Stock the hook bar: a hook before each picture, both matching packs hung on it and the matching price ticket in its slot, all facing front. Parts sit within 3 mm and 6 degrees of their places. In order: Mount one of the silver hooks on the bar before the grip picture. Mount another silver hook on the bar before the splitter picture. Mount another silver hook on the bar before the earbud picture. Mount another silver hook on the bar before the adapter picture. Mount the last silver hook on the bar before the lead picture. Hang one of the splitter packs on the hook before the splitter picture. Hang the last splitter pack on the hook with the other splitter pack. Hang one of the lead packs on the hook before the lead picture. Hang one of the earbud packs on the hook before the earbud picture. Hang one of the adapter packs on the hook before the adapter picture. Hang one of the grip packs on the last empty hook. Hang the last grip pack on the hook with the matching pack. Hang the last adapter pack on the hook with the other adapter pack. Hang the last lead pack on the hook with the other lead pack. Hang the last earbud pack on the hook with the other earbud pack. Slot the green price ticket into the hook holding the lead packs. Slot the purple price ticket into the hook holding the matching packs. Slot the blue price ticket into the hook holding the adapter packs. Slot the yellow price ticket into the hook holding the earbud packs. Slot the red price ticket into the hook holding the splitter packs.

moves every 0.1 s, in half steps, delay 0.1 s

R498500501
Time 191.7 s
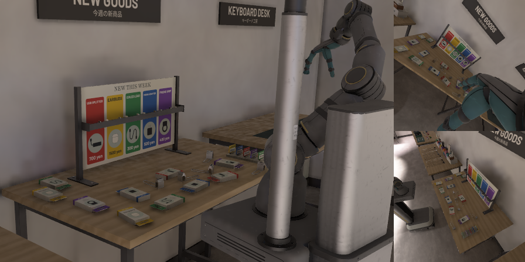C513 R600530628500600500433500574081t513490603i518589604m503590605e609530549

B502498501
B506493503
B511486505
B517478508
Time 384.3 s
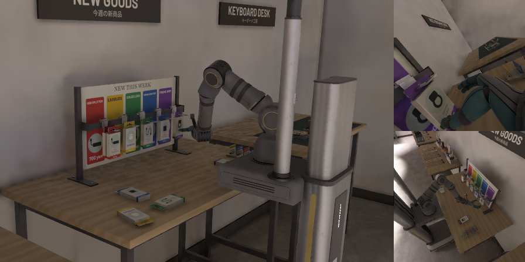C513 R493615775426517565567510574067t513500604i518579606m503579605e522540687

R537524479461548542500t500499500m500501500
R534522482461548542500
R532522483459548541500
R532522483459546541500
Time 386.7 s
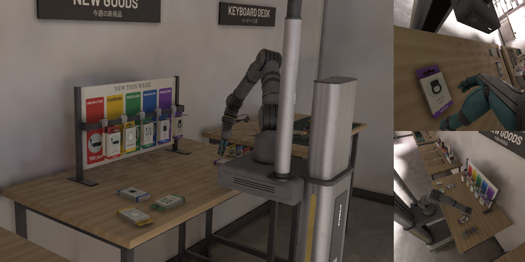C513 R535631759486594530471525408070t513498604i518581606m503581605e572529715

R525526496459536509500
R519534498471526505500
R512536499481518502500
R507528500
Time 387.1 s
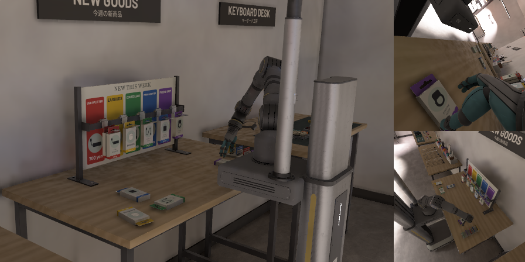C513 R539636758485598511452502412070t513498604i518581606m503581605e577537722

R502514499
hold
hold
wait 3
R500508500
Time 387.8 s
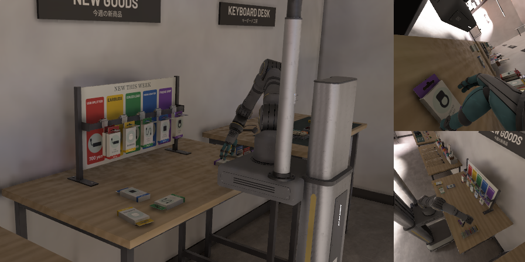C513 R540639758485598509450500413070t513498604i518581606m503581605e577540724

R498518501
R498532501
R498542501
R500540500
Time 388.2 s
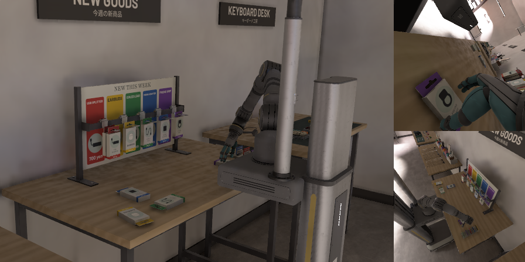C513 R539641758485598509450500413070t513498604i518581606m503581605e577541725

R500532500
R500518500
hold
hold
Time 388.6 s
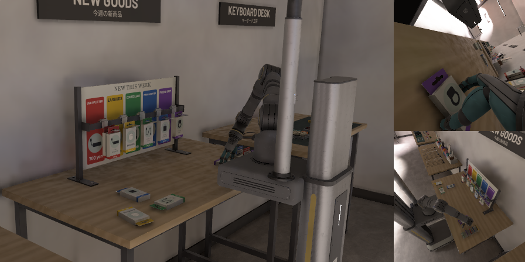C513 R539647758485598509450500413070t513498604i518581606m503581605e577545727

Rt500504500i500498500m500497500
Rt500506500i500496500m500495500
Rt500506500i500496500m500495500
Rt500506500i500496500m500495500
Rt500506500i500496500m500495500
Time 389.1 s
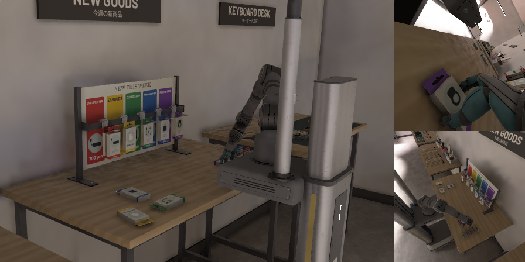C513 R539647758485598509450500413061t513503604i518577606m503576605e577545727

Rt500506500i500496500m500495500
Rt499500500i500496500m500501500
Rt500503500i500499500m500499500
Rt500510500i500496500m500497500
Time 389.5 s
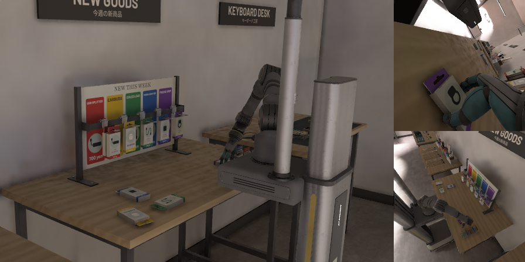C513 R539647758485598509450500413055t513506604i518574605m503573605e577545727

Rt501516499i500493500m500495499
Rt501517499i500491500m500494499
R500490500i500490499m500493499
R500478500
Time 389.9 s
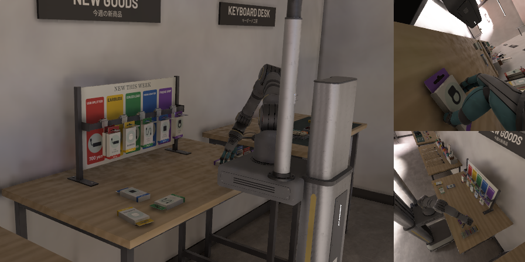C513 R539647758485598509450500413053t513508605i518574605m503574605e577545727

R498460501
R497448500i499490500
R499446498
R499454498
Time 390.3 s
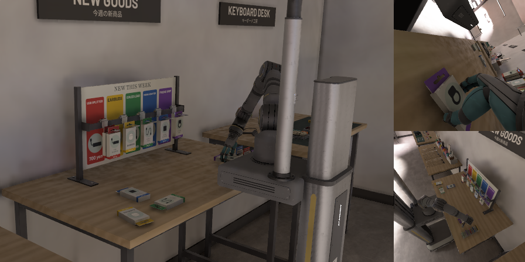C513 R539641758485598509450501413053t513508605i518573605m503573605e577542725

R500472500
R498486501
hold
hold
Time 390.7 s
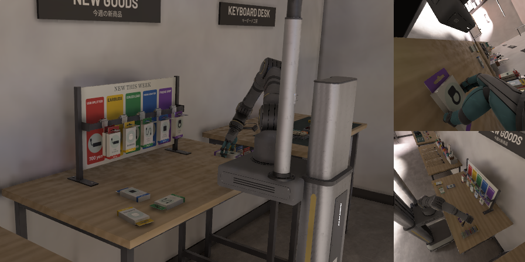C513 R539636758485598509450500413053t513508605i517573605m503573605e577538723

hold
R497484500503496498500
R493468500511488494500
R487458500520476487500
R482458499528466481500
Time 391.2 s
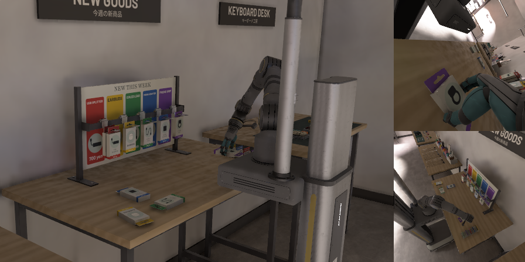C513 R539634758486598511452503412053t513508605i517573605m503573605e577537722

R477464500535456476500
R476468501541452474500
R476472501544448472500
R474474502545448470500
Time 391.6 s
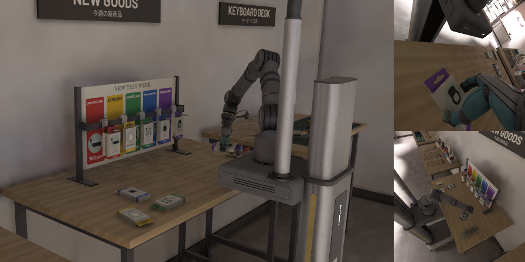C513 R536627759495595530478528406053t513508605i517573605m503573605e571529715

R473478501545446470500
R470480500544446472500
R468480501544446472500
R467480503544448472500
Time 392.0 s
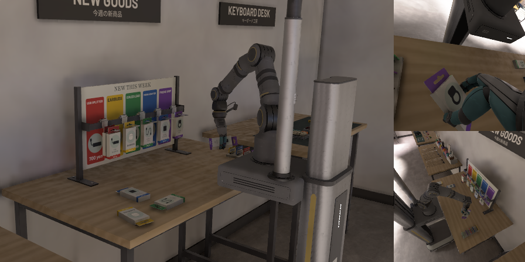C513 R531623760497585552514552416053t513508605i517573605m503573605e564524707

R468482504545448470500
R466484505545448470500
R466486505545446470500
R465486507544446472500t500516498i500490500
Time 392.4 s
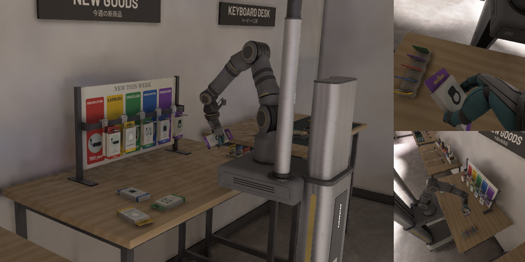C513 R525620761491570571547566441053t513508605i517573605m503573605e558521700

R465486507544446472500
R466486508544448472500
R464488509545448470500
R466488511545446470500
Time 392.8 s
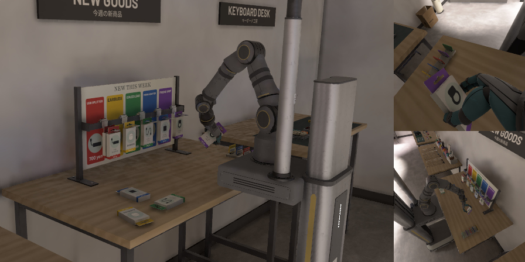C513 R519617762477552582571566477053t513508605i517573605m503573605e552520696

R464490512545446470500
R465490514545446473500
R465490514545446473500
R464490515545446473500
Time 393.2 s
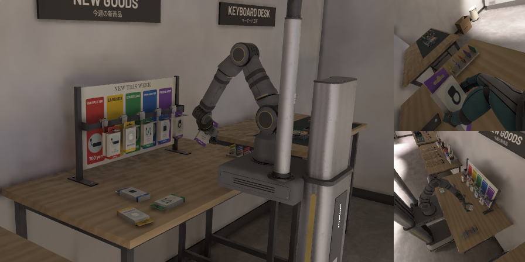C513 R513615765459536584583554518053t513508605i517573605m503573605e547522694

R464492515545446470500
R465494517545446470500
R465494519545446470500
R465494519544446472500
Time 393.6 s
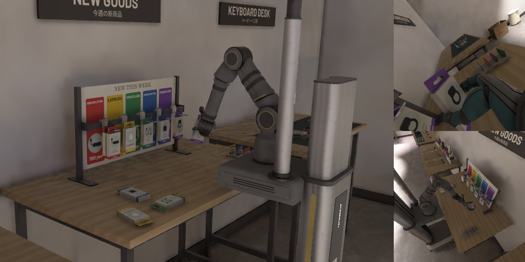C513 R507613767441525577580533550053t512508605i517573605m503573605e541526695

R461494522539452475500
R461494522533460480500
R463496523523470485500
R465496524516480491500e491520517
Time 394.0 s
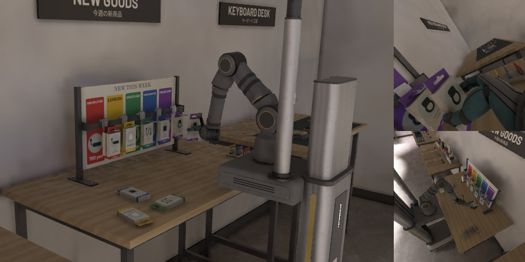C513 R499612770423518561563505578053t512508604i517573605m503573605e536531699

R478498517509490496500e495512514
R487498510
hold
hold
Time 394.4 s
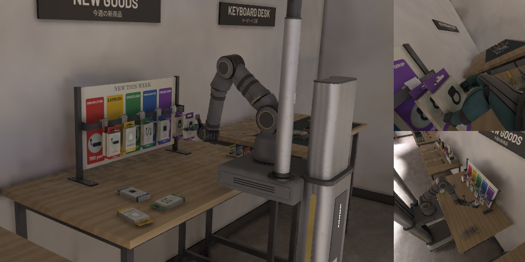C513 R496612773420517557558499582053t512508604i517573605m503573605e534534701

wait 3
R498498504
R495498506500500503500
R490498507
R489500508
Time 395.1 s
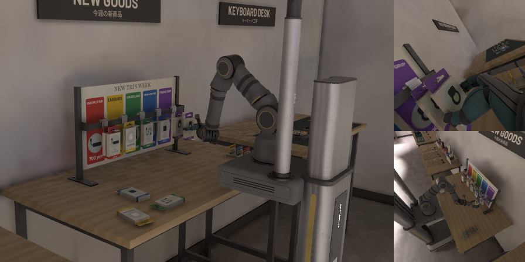C513 R495612773420517557558499582053t512508604i517573605m503573605e534534701

R487500510
R486500511
R482502513
R479504516
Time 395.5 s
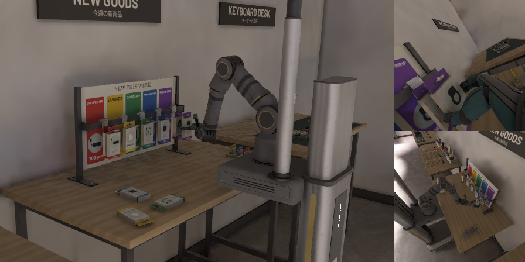C513 R493612775420516557558499582053t512508604i517573605m503573605e534535701

R478504517
R478502517
R479500516
R482498513
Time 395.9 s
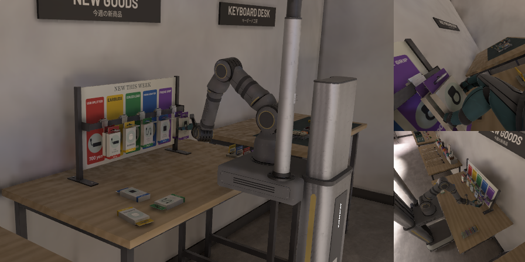C513 R489612778420516557558499582053t512508604i517573605m503573605e532537702

R489500508
hold
hold
R500500500
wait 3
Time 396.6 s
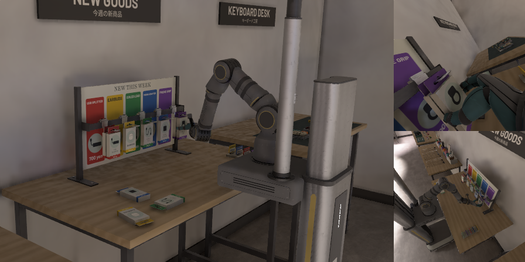C513 R487612779420516557558499582053t512508604i517573605m503573605e532538702

Rt501508500i500495500m500497500
Rt499500500i500499500m500499500
Rt500499500i500501500m500501500
Rt500499500i500502500m500502500
Rt500499500i500503500m500503500
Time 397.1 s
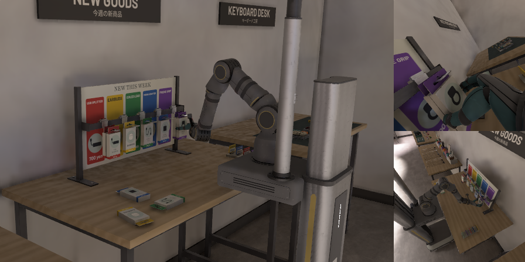C513 R487612779420516557558499582056t512506605i518574605m503574605e532538702

Rt500498500i500503500m500503500
Rt500494500i500505500m500505500
Ri500502500m500503500
Ri500501500
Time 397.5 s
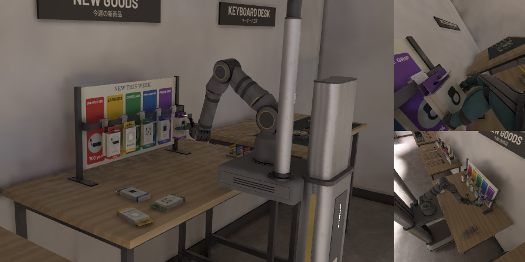C513 R487612779420516557558499582065t512502605i518579605m503579605e532538702

hold
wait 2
R516500491
R531498479498500501500
R553486460495506504500
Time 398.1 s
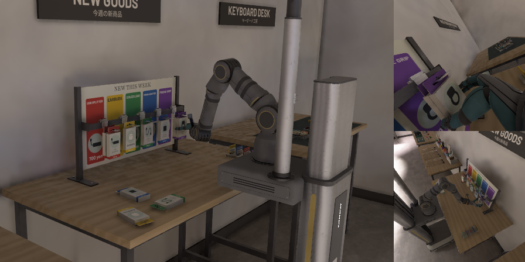C513 R488612778420516557558499582067t512500605i518579605m503579605e532538702

R564472449492514509500t500498500i500502500m500501500
R565450440482530516500
R558438441474544525500
R544436442466552528500
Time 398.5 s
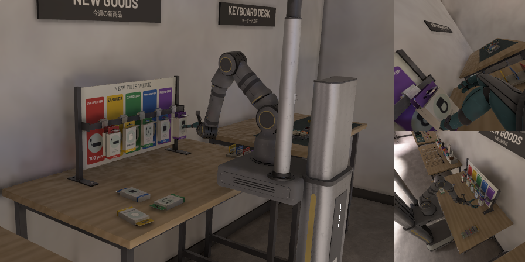C513 R498607770425516564566508575070t512498605i518581605m503580605e536531698

R531444441465554529500
R518456438463554528500
R508464431463554528500
R499474420462554529500
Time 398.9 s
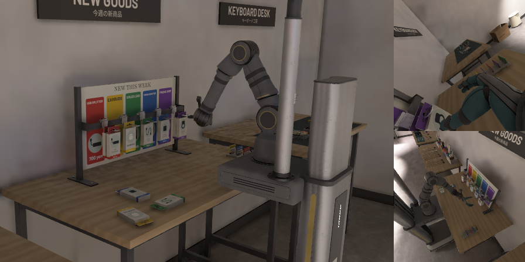C513 R505598760445519581582533548071t512498605i518581605m503580605e546520687

R491482409462556529500
R481490399459556529500
R472498391459558529500
R464506384458558527500
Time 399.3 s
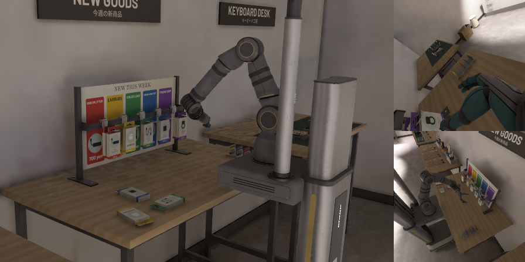C513 R504595747465528589584552516071t512498605i518581605m503580605e550516681

R458514379458558527500
R451520376458558527500
R446526376459558526500
R440532375459558526500
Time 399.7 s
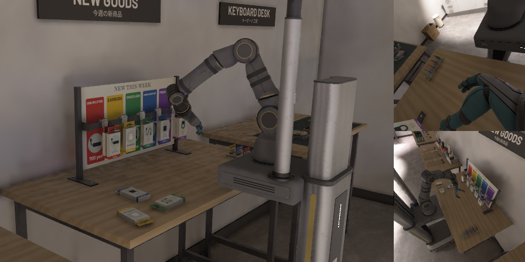C513 R498598725492548587571564471071t512498605i518581605m503580605e546518681

R436536376459560526500
R431540376459560526500
R428544379458560524500e452540519
R426546380460560523500
